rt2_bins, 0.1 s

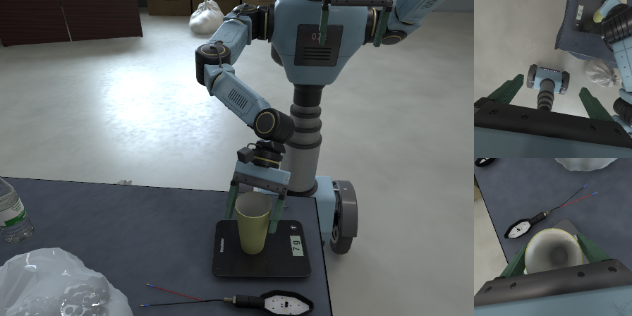R 694 -173 116, 57 -19 -80, -33 -94 -1, 92. L 421 25 427, 0 0 -100, 0 -100 0, 110. Camera 1198 -149 625, -82 -9 -57, -10 99 0

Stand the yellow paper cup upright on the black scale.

0 128 128 128 128 128 129 13 128 128 128 128 128 128 0
